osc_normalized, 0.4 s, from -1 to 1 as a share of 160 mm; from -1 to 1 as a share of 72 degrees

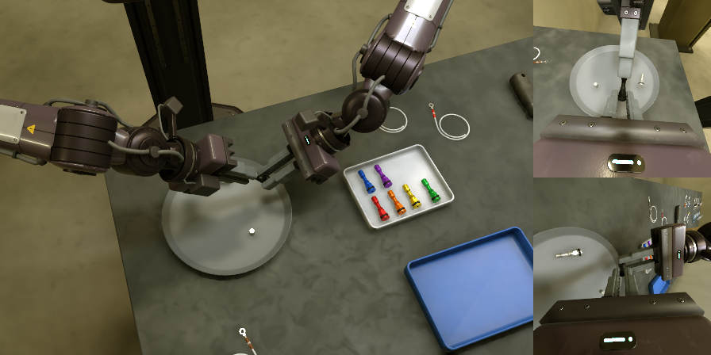R 444 36 98, 3 72 -69, 15 68 72, 9. L 446 75 69, -1 -77 -64, -100 1 0, 15. Base. Camera 837 -70 824, -45 17 -88, 32 95 1

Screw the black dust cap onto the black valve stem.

[0.000, 0.003, -0.001, -0.001, 0.006, -0.004, 0.57, 0.000, 0.000, 0.000, 0.000, 0.000, 0.000, 1.00, 0.000, 0.000, 0.000]
